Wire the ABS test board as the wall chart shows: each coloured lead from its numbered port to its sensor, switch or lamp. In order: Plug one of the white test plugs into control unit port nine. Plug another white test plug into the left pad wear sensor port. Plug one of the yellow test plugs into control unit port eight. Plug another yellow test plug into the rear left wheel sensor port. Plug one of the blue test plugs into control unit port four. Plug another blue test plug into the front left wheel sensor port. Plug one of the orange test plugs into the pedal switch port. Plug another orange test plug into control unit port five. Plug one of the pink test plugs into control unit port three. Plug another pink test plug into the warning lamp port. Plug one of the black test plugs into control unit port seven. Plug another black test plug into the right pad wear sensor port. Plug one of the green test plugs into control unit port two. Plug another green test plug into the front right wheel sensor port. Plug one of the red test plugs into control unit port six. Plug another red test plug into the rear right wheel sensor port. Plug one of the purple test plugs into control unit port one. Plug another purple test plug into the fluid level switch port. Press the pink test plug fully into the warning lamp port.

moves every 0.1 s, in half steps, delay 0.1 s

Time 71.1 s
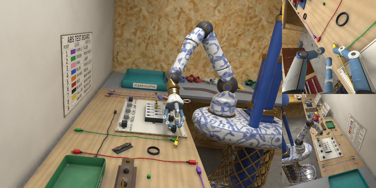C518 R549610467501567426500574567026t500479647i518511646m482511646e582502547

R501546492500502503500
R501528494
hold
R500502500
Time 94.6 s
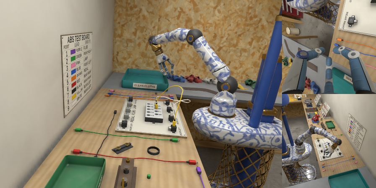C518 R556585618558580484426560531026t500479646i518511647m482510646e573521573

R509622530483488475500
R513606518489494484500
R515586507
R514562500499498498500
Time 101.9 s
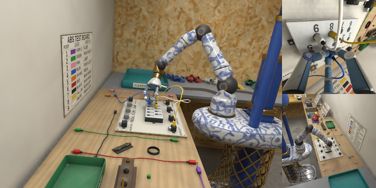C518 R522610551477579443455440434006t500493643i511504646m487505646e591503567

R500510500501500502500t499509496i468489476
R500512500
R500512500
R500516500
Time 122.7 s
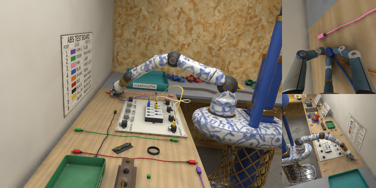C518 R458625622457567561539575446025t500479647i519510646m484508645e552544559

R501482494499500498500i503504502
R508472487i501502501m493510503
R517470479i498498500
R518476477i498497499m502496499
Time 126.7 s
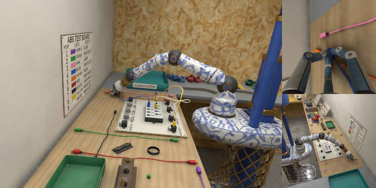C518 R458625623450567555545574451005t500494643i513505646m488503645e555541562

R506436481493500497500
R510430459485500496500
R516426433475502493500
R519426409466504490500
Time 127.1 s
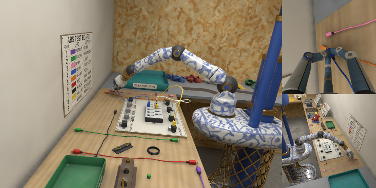C518 R459612616451571550546570445005t500494643i513505646m488503645e561530564

R523426396462504487500
R524428391459504487500
R525436385458504485500
R526448380457504484500
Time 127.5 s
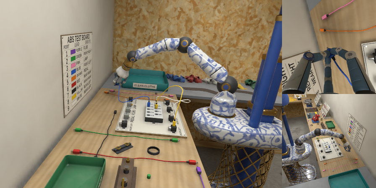C518 R464596593459586530549549428005t500495643i513505646m488503645e568520564

R526466377457504484500
R529482373456506482500
R527492371456506482500
R526496370456506482500
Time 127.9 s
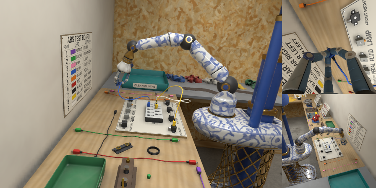C518 R471590562472596500549515414005t500495643i513505646m488503645e570518562

R529498370455506480500
R529500370456506479500
R527502371458506478500
R527502371458506478500
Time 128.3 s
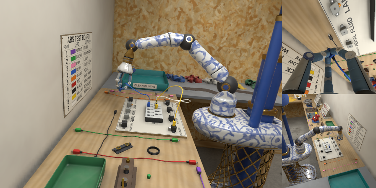C518 R477590537483595475545485412005t500495643i513505646m488503645e568519560

R527502371457506476500
R530502372457504476500
R527504371458504475500
R527512381462504477500
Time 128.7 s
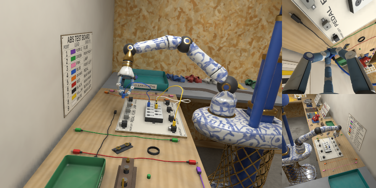C518 R484590509497585448537452420005t500495643i513505646m488503645e563524559

R517544420473504485500
R508574465484502491500
R501578492
R502566499
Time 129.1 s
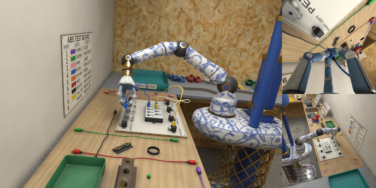C518 R487601494504576435530437429005t500495643i513505646m488503645e558532560

R503548500
R501532502
R498514501
R500504500
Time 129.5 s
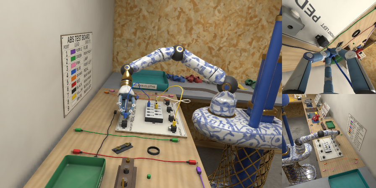C518 R487610494504575434530436429005t500495643i513505646m488503645e557535561

hold
hold
hold
R500498500503500498500
R498498501506500498500
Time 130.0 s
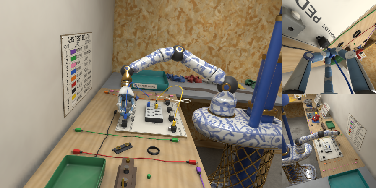C518 R487610494504575434529436429005t500495643i513505646m488503645e557535561

R497502500
R499506498
R502510499
R502512499
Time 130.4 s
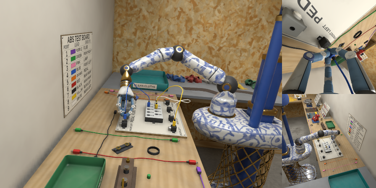C518 R487611494504577436529438427005t500495643i513505646m488503645e556535560

R500514500
R500518500t500513492i474488482m525490483
R500524500i472486481m526488482
R500526500t500514491i471485479m527487480
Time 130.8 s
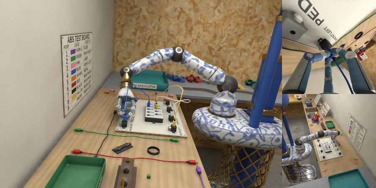C518 R487613494504577436529438427004t500496643i513506646m488503645e556537560

R500524497t500512492i472483479m528488480
R499518496t500512492i473482480m528489481
R501508494
R501502494
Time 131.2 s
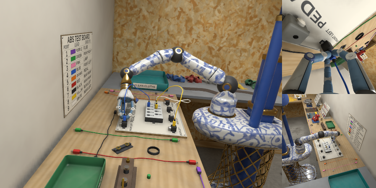C518 R487615495504577436529438428003t500498641i510510645m487501645e556537560

R499502496
hold
R499504496
hold
hold
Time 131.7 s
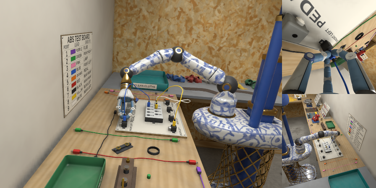C518 R487614495504577436529438427004t500497642i510509646m487500645e556537560

R501502494506500505500
R503504493510500510500
R504510495507500507500
R504518495502500503500
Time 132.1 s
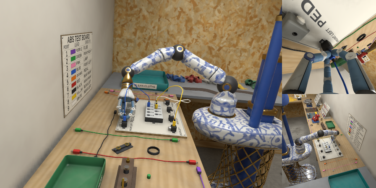C518 R487614495500580440532443425003t500497642i510510645m487500645e557534559

R503524493
R503528493
hold
hold
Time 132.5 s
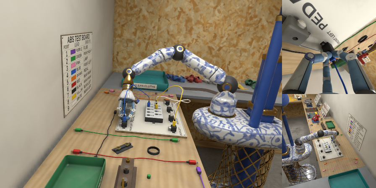C518 R488616495500580439533443425001t500501639i506512644m489494643e557534560

R498508494t500507496i480480483m525498485
R498500494
hold
Rt500509494i480480482m525498484
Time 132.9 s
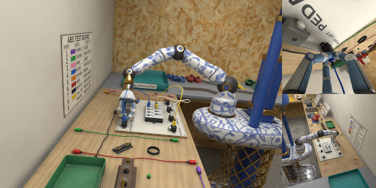C518 R488616495500580440533443424000t500501640i504511644m490493642e558534560

hold
hold
R499500498
hold
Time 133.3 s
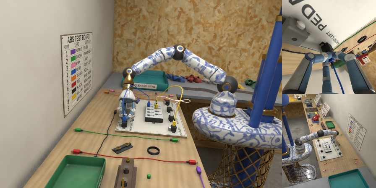C518 R488616495500580440532443424000t500501639i503510643m490494642e558533560

Ri482481483
Rm525497484
R500500500
hold
Rt500508495
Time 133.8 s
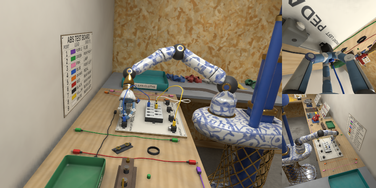C518 R489616495500580440532443425000t500502639i502511643m490494642e558533560

hold
R500500500t500507494i483482483
hold
Rt500506494
Rt500505495i484483484
Ri482487484m522494485
Rt500499499i488492490m517497490
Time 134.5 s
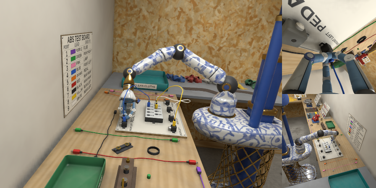C518 R489616495500580440532443425000t500501638i501510643m490493642e558533561

Rt500487505i502500500m504505499
Rt500477508i514507505m492512505
Rt500477507i515508505m490514505
Ri516502504m492512504
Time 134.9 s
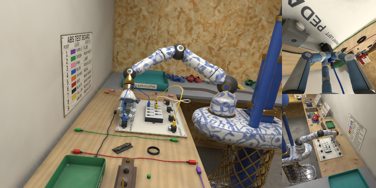C518 R489616495500580440532443424012t500487643i508513645m487496644e558533561

Rt500495501i508498501m493509503
R498500494t500500501i503496500m495509503
R493500490t500502501m496510503
Rt500502501i499498500m496511503
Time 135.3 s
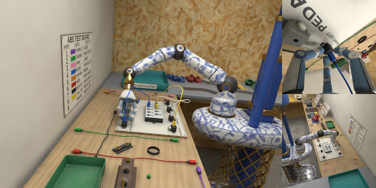C518 R488616495500580440532443424027t500477645i518513647m481502645e557534560

R498500494m499511502
Rt500501501m503505501
Rt500501500m504499499
Rt500501500i500499500
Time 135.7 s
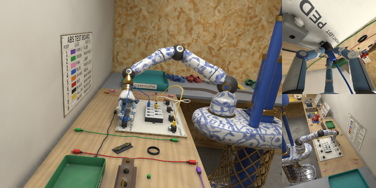C518 R487616494500580440532443424028t500479646i517511647m480514648e557534559

Rt500501500m502497499
Rt500501500i499499499m501498499
R501498502502500499500m502498499
R500494500504498492500m502498499
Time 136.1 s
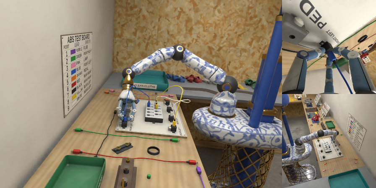C518 R487616494500580440532443424025t500480646i517510647m482511647e557534559

R496490498509496484500m502498499
R493488497511494480500
R493488497511494480500
R497492495507496485500m500500501
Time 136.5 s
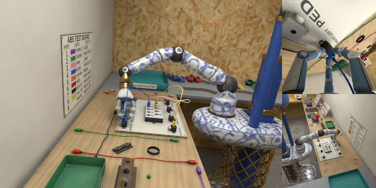C518 R487614494512583445528444422023t500480646i517510646m484509646e553538551

R498496497504498492500
R500496500502498496500
hold
R500500500
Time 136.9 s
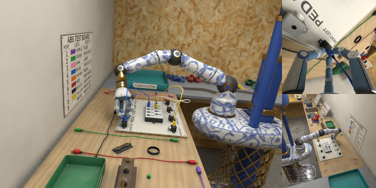C518 R487613494517584448526445421023t500480646i517510646m483509647e551540549

hold
Rt500502500i499499500m504498499
Rt500504500i497498500m506497499
hold
Rt500504500i501500500m501500500
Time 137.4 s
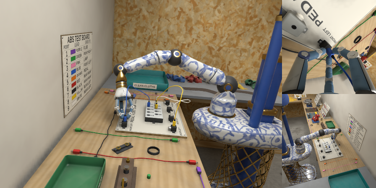C518 R487613494517584448526445421018t500483646i516509647m486508647e551540549

Rt500504501i501500500
Rt500504501
Rt500505500
Rt500503498i495498498m505497497
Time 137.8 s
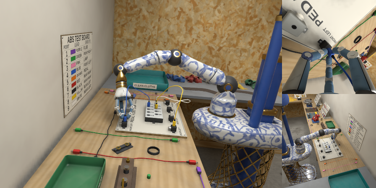C518 R487613494517584448526445421015t500488647i517509647m486508647e551540549

Rt500508494i486493493m514492492
Rt500514490i478487486m523487485
Rt500512493i480490488m521489487
Rt500510495
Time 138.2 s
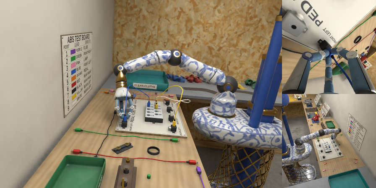C518 R487613494517584448526445421008t500492644i514506645m488505645e551540549

Rt500509495i481492489m520491488
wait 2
R500498500503500500500
R500500497506500501500
R500504497
